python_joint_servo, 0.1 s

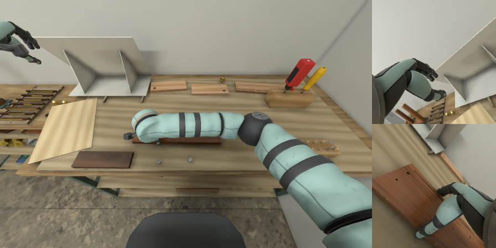R joints 83 11 -71 91 73 -117 130, 474 111 26, 1 -1 -100, 100 0 1, 81, tips 11 -13 102, 17 95 102, 2 92 104. L joints 64 106 -37 116 70 -69 87, 551 430 316, 50 17 -85, -81 -27 -52, 34, tips 13 -16 105, 18 -62 105, 4 -63 105. Torso joints 206. Base. Head 0 42. Camera 164 0 480, 62 0 -79, 0 -100 0
right.servo_j([1.446, 0.196, -1.245, 1.592, 1.280, -2.040, 2.274])
right.gripper.move(0.081)
right.move_thumb(0.011, -0.013, 0.102)
right.move_index(0.017, 0.095, 0.102)
right.move_middle(0.002, 0.092, 0.104)
left.servo_j([1.110, 1.849, -0.653, 2.030, 1.224, -1.197, 1.514])
left.gripper.move(0.034)
left.move_thumb(0.013, -0.016, 0.105)
left.move_index(0.018, -0.062, 0.105)
left.move_middle(0.004, -0.063, 0.105)
torso.move(0.206)
base.move(0.000, 0.000, 0.000)
head.move(-0.001, 0.732)

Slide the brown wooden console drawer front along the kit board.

right.servo_j([1.447, 0.194, -1.246, 1.589, 1.280, -2.038, 2.273])
right.gripper.move(0.078)
right.move_thumb(0.016, 0.009, 0.105)
right.move_index(0.017, 0.067, 0.109)
right.move_middle(0.003, 0.078, 0.106)
left.servo_j([1.110, 1.850, -0.653, 2.029, 1.225, -1.194, 1.512])
left.move_middle(0.004, -0.062, 0.105)
base.move(0.000, 0.000, -0.001)
